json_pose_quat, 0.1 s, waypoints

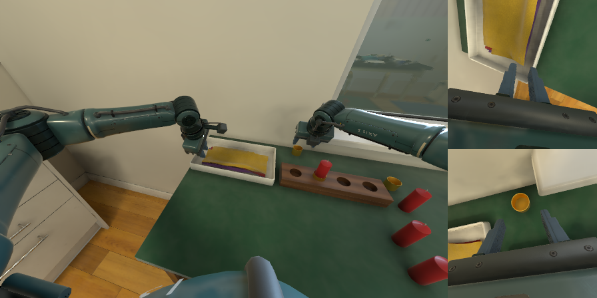R 687 -206 97, 52 -3 -86, -9 -100 -1, 61. L 546 174 109, 38 -4 -93, -92 7 -38, 21. Base. Camera 114 16 482, 77 15 -62, 19 -98 0
{"right": {"position": [0.687, -0.206, 0.097], "rotation": [0.005, 0.962, -0.043, 0.269], "gripper": 0.061}, "left": {"position": [0.546, 0.174, 0.109], "rotation": [0.129, -0.665, 0.722, -0.144], "gripper": 0.021}, "base": [0.000, 0.000, 0.000]}

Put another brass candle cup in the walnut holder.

{"right": {"position": [0.705, -0.204, 0.075], "rotation": [0.008, 0.964, -0.042, 0.262]}, "left": {"position": [0.546, 0.174, 0.108]}, "base": [0.000, -0.001, 0.000]}
